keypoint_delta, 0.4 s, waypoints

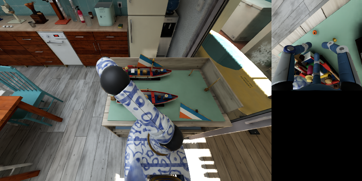R -185 631 457, 1 100 0, 91 -1 42, 33, tips 0 -25 146, 21 12 146, -21 12 147. Base. Head 0 57. Camera 1594, 0 84 55, 100 0 0

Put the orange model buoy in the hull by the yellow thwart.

R477548507502499499490500503t500500500i500500500m500500500 B500500500
